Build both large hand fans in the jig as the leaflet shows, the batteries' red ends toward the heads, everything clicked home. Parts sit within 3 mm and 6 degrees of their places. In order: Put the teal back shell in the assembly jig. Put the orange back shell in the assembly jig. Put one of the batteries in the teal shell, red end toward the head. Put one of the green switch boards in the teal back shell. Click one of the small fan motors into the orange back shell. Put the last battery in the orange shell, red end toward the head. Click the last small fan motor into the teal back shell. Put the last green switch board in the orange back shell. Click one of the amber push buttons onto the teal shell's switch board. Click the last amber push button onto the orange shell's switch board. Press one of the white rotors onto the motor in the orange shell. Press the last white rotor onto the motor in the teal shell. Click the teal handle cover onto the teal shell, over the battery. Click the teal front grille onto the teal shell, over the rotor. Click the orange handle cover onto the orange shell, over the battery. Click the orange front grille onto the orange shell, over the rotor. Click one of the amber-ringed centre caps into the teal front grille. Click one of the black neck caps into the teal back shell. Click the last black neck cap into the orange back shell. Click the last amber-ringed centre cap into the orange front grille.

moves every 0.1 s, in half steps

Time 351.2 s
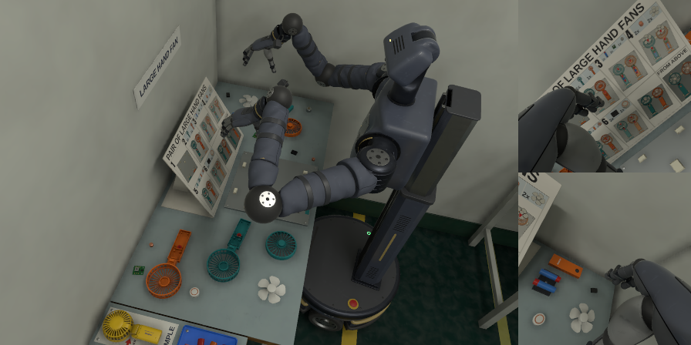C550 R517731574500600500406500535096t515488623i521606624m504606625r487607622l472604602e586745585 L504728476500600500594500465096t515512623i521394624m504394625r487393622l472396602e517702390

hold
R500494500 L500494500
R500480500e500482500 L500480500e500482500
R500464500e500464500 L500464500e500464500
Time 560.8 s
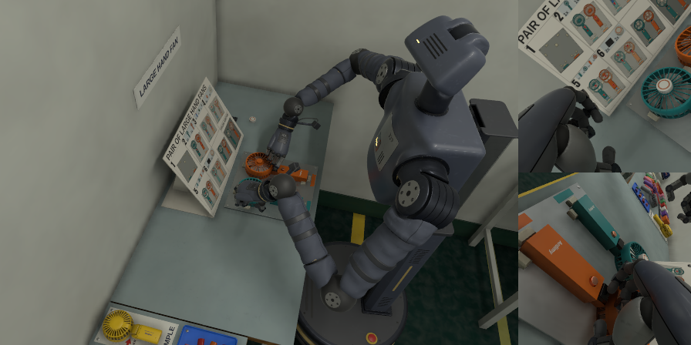C550 R535784498479598501478496402025t517521606i516578610m507544574r490540566l479539560e610713563 L510759431497600502582503443021t517478607i517428608m506457574r490460566l479461560e568745353

R497478505i500501499
R493466519499502498500i501495498
R482470547499508496500i501494498
R471482575498512494500
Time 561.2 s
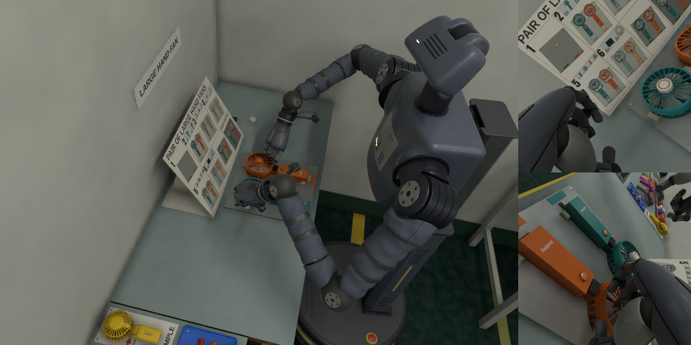C550 R534779501480598501477496403025t516520606i516577609m507544574r490540566l479539560e610708565 L510759430497600502582503443021t517478607i517428608m506457574r490460566l479461560e568745353

R467494588498514492500
R466502591498516492500
R466506593500516492500
R466508593500514492500
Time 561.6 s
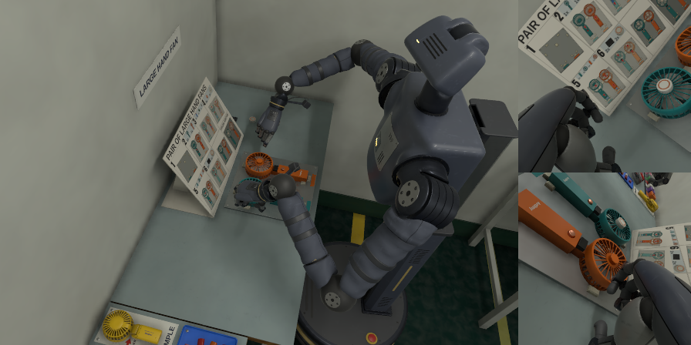C550 R526779523486599501465497407024t516520606i516574608m507544574r490540566l479539560e610705566 L510759431497600502582503443021t517478607i517428608m506457574r490460566l479461560e568745353

R466506591498514492500e482504497
R466506591498516492500
R466508591498516492500
R468508590496516493500
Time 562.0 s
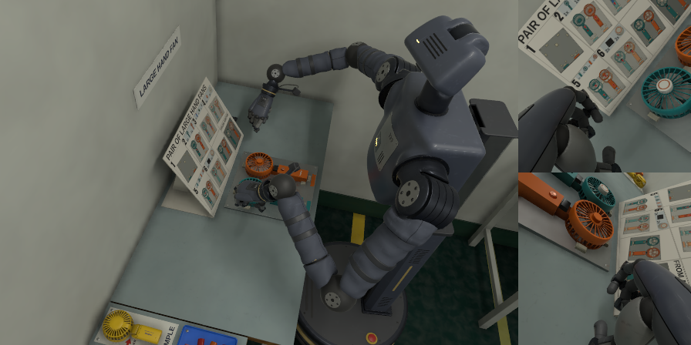C550 R519780544493600500454497411024t516520606i516574608m507544574r490540566l479539560e605708565 L510759431497600502582503443021t517478607i517428608m506457574r490460566l479461560e568745353

R468506590496514493500
R469506588498514492500
R473506572500512494500
R481504551499508496500
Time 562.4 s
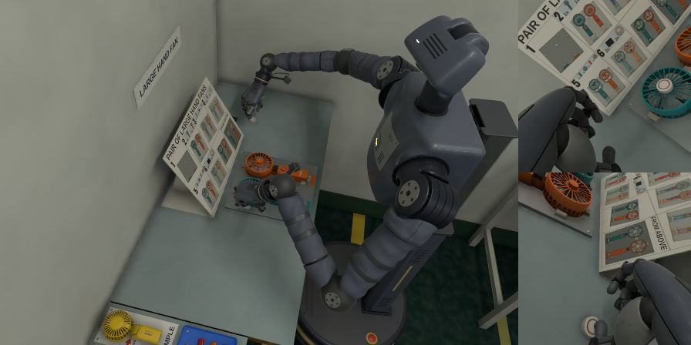C550 R513782562498600497445496417024t516520606i516574608m507544574r490540566l479539560e595712561 L510759431497600502582503443021t517478607i517428608m506457574r490460566l479461560e568745353

R491502526
R498500509502502499500
hold
hold
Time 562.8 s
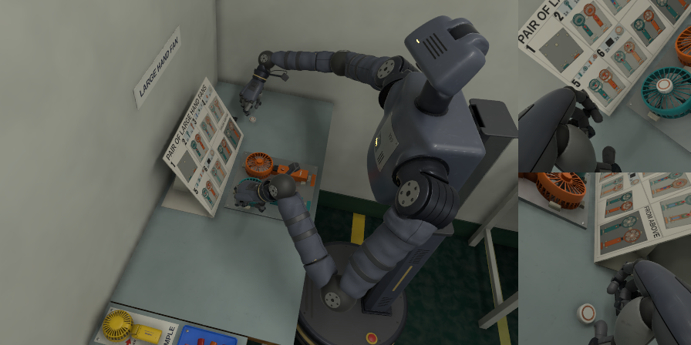C550 R512782566498600497443497418024t516520606i516574608m507544574r490540566l479539560e593712560 L510759431497600502582503443021t517478607i517428608m506457574r490460566l479461560e568745353

R499518498
R499538498
R501546498
R500544500
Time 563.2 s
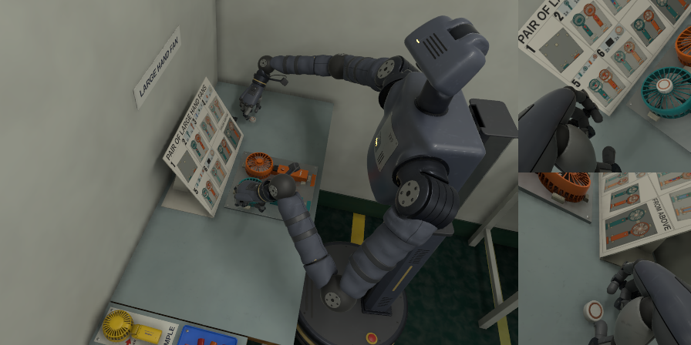C550 R512788565498600497443497418024t516520606i516574608m507544574r490540566l479539560e590716557 L510759431498600502582503443021t517478607i517428608m506457574r490460566l479461560e568745353

R500536500
R499524498
R500512500
hold
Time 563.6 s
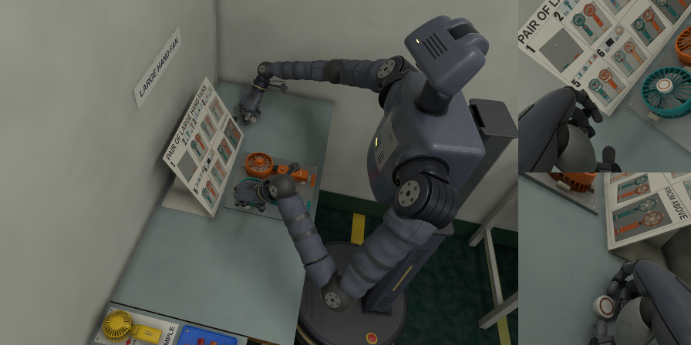C550 R512794565498600497443497418024t516520606i516574608m507544574r490540566l479539560e587718554 L510759431497600502582503443021t517478607i517428608m506457574r490460566l479461560e568745353

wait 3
Rt501503500i501495500
hold
Ri500495500
Rt500503500i500495500
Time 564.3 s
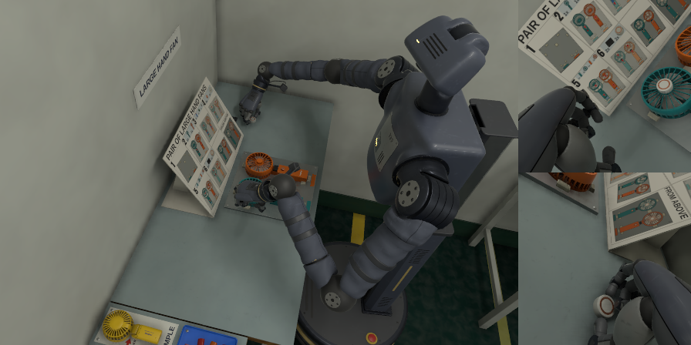C550 R512794565498600497443497418019t517523606i517569608m507544574r490540566l479539560e588718554 L510759431498600502582503443021t517478607i517428608m506457574r490460566l479461560e568745353

Rt500503500i500495500
Rt500503500i500495500
Rt500500499i500498499
Rt500505498i501494496m500500497r500501498l500500498
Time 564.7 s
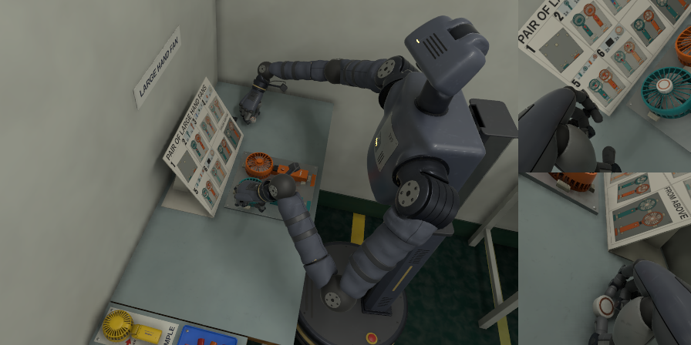C550 R512794565498600497443497418015t517525606i517565608m507544574r490540566l479539560e588718554 L510759431497600502582503443021t517478607i517428608m506457574r490460566l479461560e568745353

Rt501510496i502490494r500500497
Rt501511496i502490495m500500497l501500497
R501490496t501512496i502487495m500500497r500500497
R502470491m500500497r500500497l501501497
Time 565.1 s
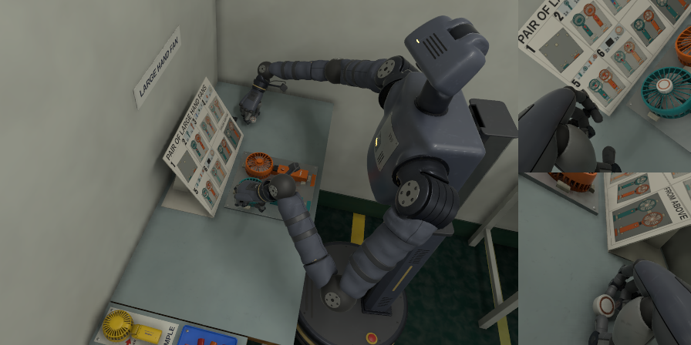C550 R512794565498600497443497418013t517526606i518565607m507544571r491540563l479539557e588718555 L510759431498600502582503443021t517478607i517428608m506457574r490460566l479461560e568745353

R504458472501500502500m500500497r500500497e539478528
R507458438m500500497r500500497l500500498e551474533
R510466412m500500497r500500497l500500498
R511474401
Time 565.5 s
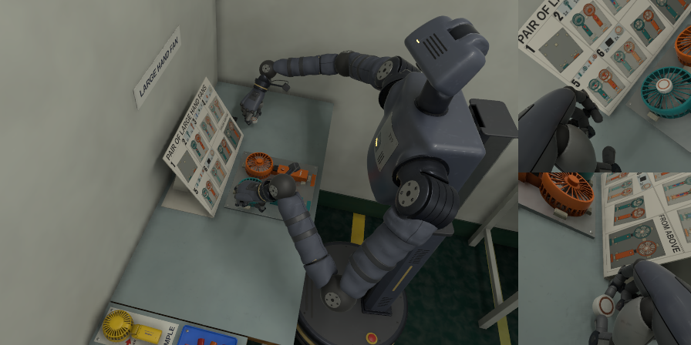C550 R513785553498600498443497418013t517527607i517565608m507544566r491540559l479540554e598713561 L510759431498600502582503443021t517478607i517428608m506457574r490460566l479461560e568745353

R511480399m500500497r499501498l500501498
R511482399
R511482401
R513484401m500501499r500501499l500501499
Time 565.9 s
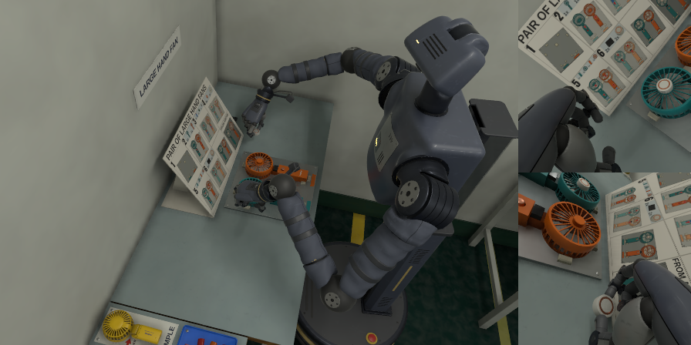C550 R515781531498600498443497418013t517527607i517565608m507544563r490541557l479541552e602711563 L510759431498600502582503443021t517478607i517428608m506457574r490460566l479461560e568745353

R513484401
R511482399e489502497
R509484402r500502499
R509490408
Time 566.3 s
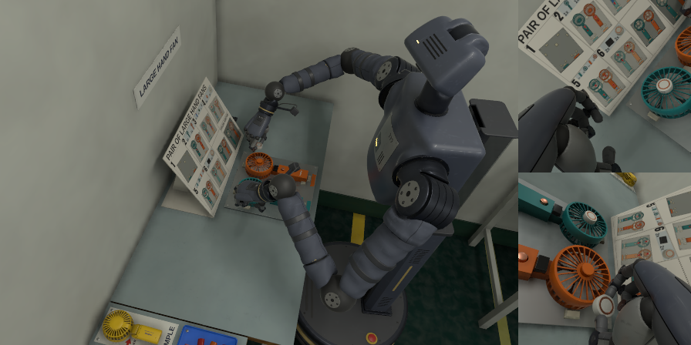C550 R518777508498600498443497418013t517527607i517565608m507545563r490542556l478541551e601712562 L510759431498600502582503443021t517478607i517428608m506457574r490460566l479461560e568745353

R510500424
R506510448
R502512472
R501506489
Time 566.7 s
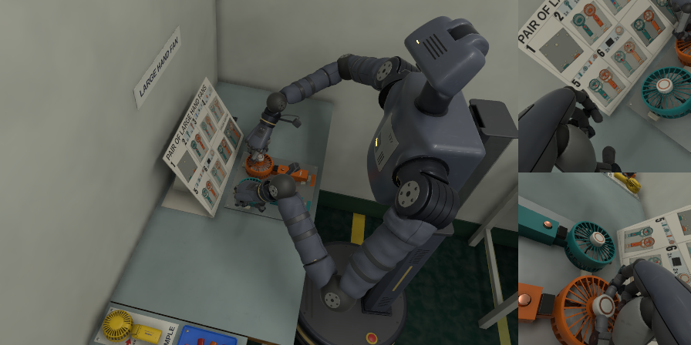C550 R519779496498600498443497418013t517527607i517565608m507545563r490543556l478541551e598717559 L510759431497600502582503443021t517478607i517428608m506457574r490460566l479461560e568745353

R502502499
hold
hold
R498504499
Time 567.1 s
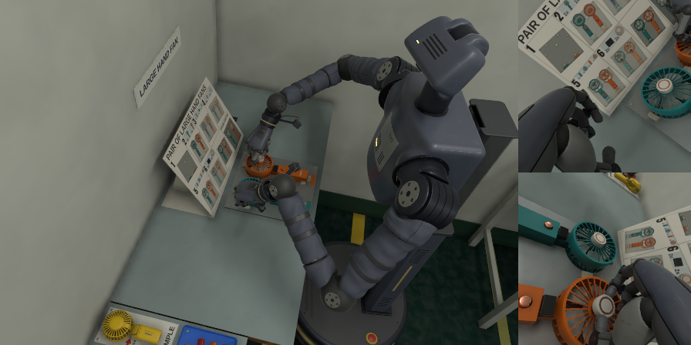C550 R519779496498600498443497418013t517527607i517565608m507545563r490543556l478541551e598717559 L510759431497600502582503443021t517478607i517428608m506457574r490460566l479461560e568745353

R498508499
R499510498
R499510498
R499510498
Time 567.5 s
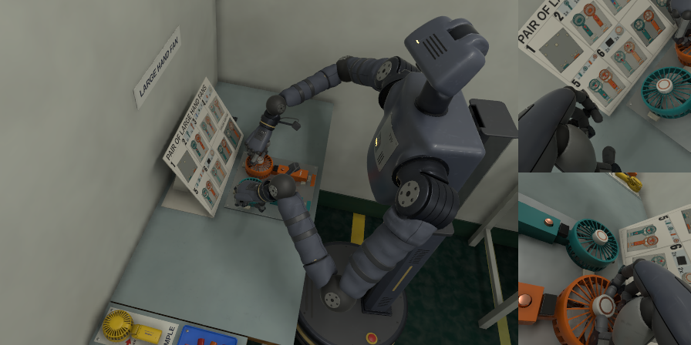C550 R519781496498600498443497418013t517527607i517565608m507545563r490543556l478541551e598718558 L510759431497600502582503443021t517478607i517428608m506457574r490460566l479461560e568745353

R500508500
R500508500
R502508499
hold
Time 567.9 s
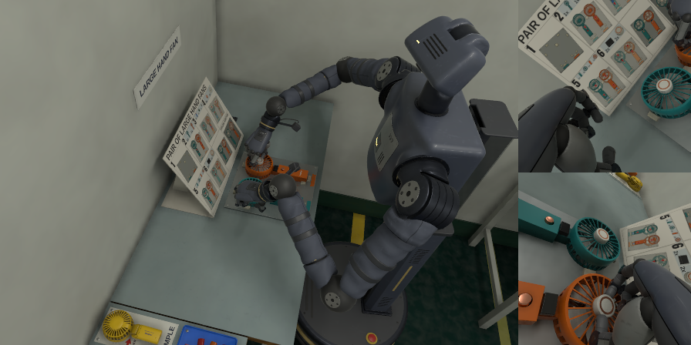C550 R518782496497600497443496418013t517527607i517565608m507545563r490543556l478541551e598718558 L510759431497600502582503443021t517478607i517428608m506457574r490460566l479461560e568745353

hold
R500504500t501509497i502490496
R500500500t500503499i501496499
R500498500t500499500i500501500
R500494500t500498500i500502500
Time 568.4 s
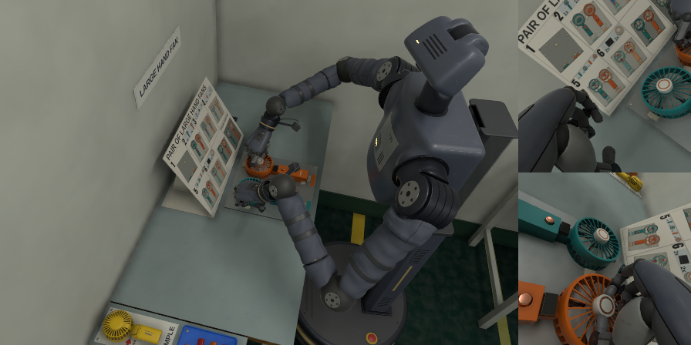C550 R519782496498600498443497418014t517527607i518566609m507545563r490543556l478541551e598718558 L510759431498600502582503443021t517478607i517428608m506457574r490460566l479461560e568745353

R502482501t499496500i499503500
R506476507t499495500i499504500
R514482519i499505499m500499505r500498504l500500503
R521494529t500499500m500499506l500499503
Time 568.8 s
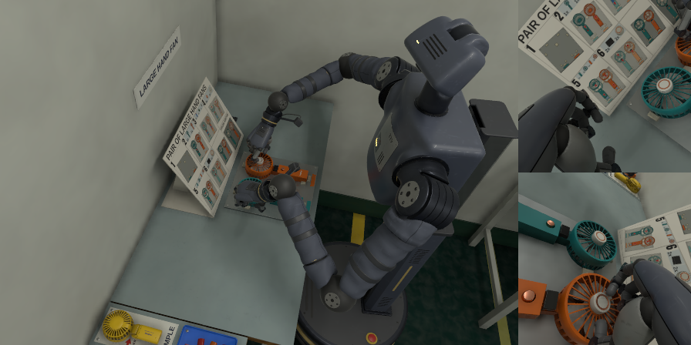C550 R520778498498600498443497418021t516521607i517571608m507545564r490542557l478541552e599715560 L510759430498600502582503443021t517478607i517428608m506457574r490460566l479461560e568745353

R517502522m500500506r500498507l501498506
R507506510m500500506r500500504
R502518501m500500505r500500504l500500503
R500528500i500499500l500500502
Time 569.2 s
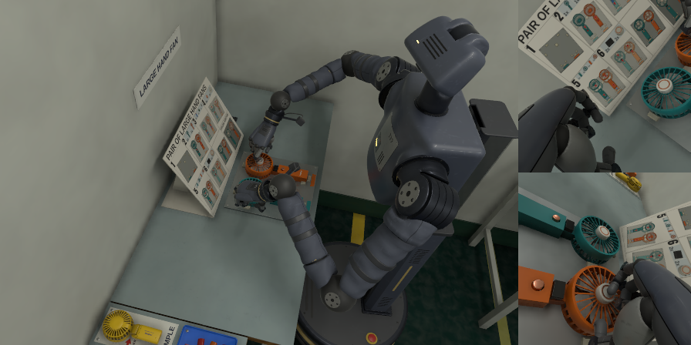C550 R522780500497600497443496418021t517522607i517571606m507544573r490541564l479540558e602714561 L510759431497600502582503443021t517478607i517428608m506457574r490460566l479461560e568745353

R502530499i500500501r500500502
R505534503
R505532505i499503505m500500501r500499501l500500501
R507528504
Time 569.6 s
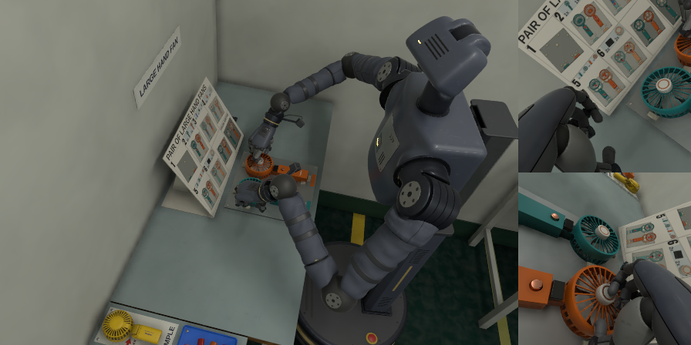C550 R521781500495600496443494418020t516522607i518570603m507544574r490540566l479539559e602715561 L511759430497600502582504443021t517478607i517428608m506457574r490460566l479461560e568745353

R507512504i498504507
R507496504i498505508
R505496503
R502502501i499504505
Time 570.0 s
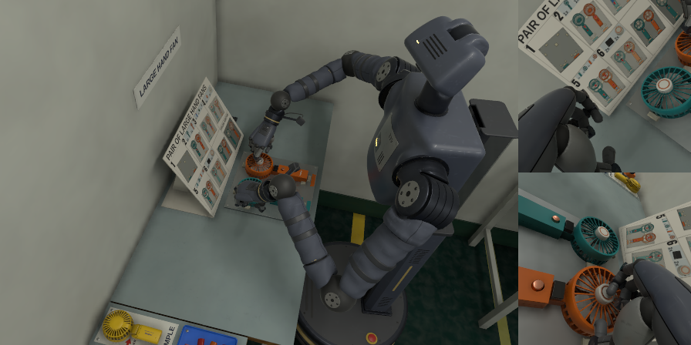C550 R522779501497600497443496418021t516522607i516572609m507544574r490540566l478539559e602714561 L510759431497600502582503443021t517478607i517428608m506457574r490460566l479461560e568746353

Ri499504503
hold
R500506500
R500504500i499504501
R500500500
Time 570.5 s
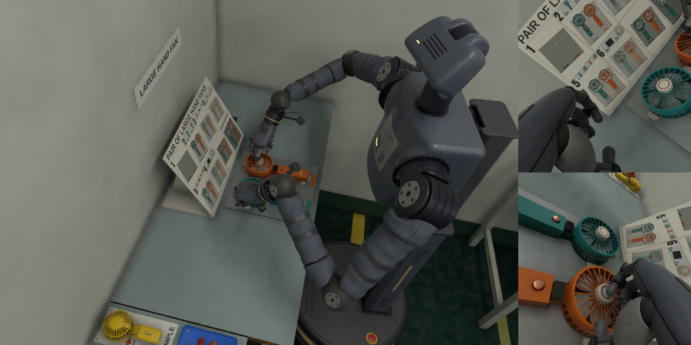C550 R522779501497600497443496418021t516522607i516572610m507544574r490540566l478539559e602714562 L510759431497600502582503443021t517478607i517428608m506457574r490460566l479461560e568745353

R500498500
R500494500i500502500
R499478502
R497462511i501498498
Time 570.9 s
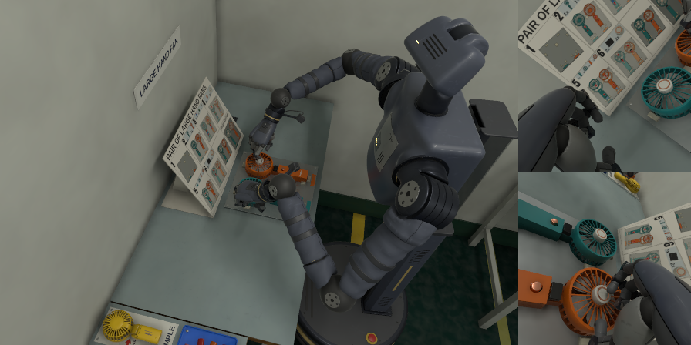C550 R522776501498600498443497418023t517522607i516575610m507544574r490540566l478539559e602713562 L510759431498600502582503443021t517478607i517428608m506457574r490460566l479461560e568745353

R493454535i500497498
R488452560i500497498
R487456577
R484462584
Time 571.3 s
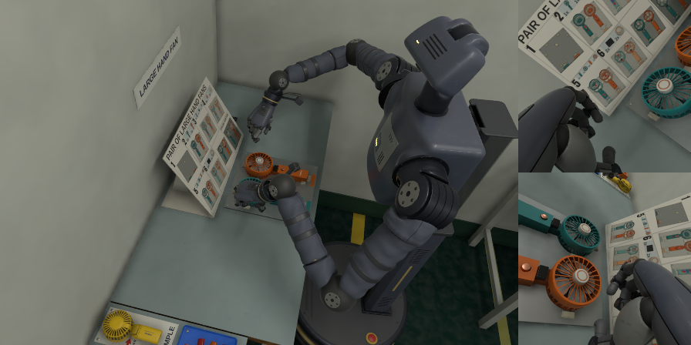C550 R520766515498600498443497418021t517522607i517572607m507544574r490540566l478539559e604705566 L510759431497600502582503443021t517478607i517428608m506457574r490460566l479461560e568745353

R484466584
R485470579
R487476564
R492482544
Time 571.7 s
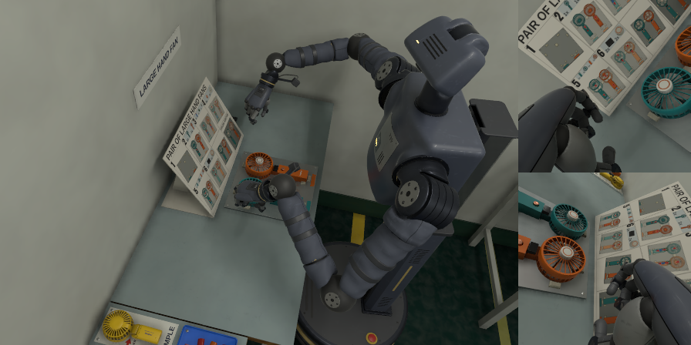C550 R517760531497600497443496418021t517522607i517572607m507544574r490540566l478539559e606700568 L510759431497600502582503443021t517478607i517428608m506457574r490460566l479461560e568745353

R496492522
R498498507
hold
hold
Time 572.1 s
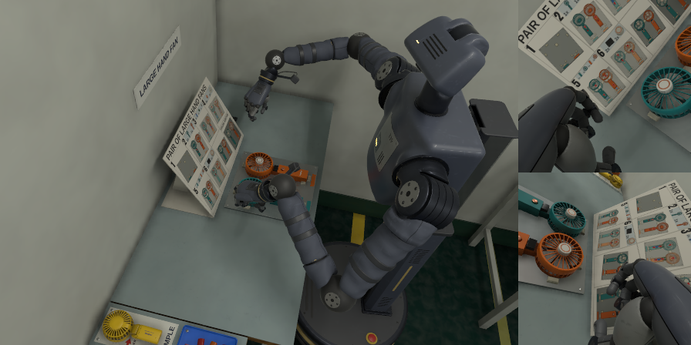C550 R517759533498600497443497418021t517522607i517572607m507544574r490540566l478539559e606700568 L510759431498600502582503443021t517478607i517428608m506457574r490460566l479461560e568745353

hold
hold
hold
hold
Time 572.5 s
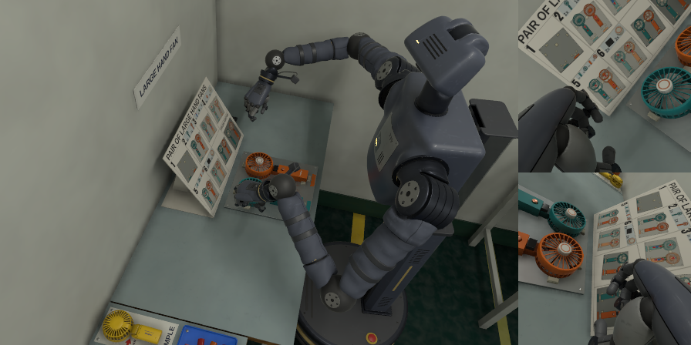C550 R517759533498600498443497418021t517522607i517572607m507544574r490540566l478539559e606700568 L510759431497600502582503443021t517478607i517428608m506457574r490460566l479461560e568745353

hold
hold
hold
hold
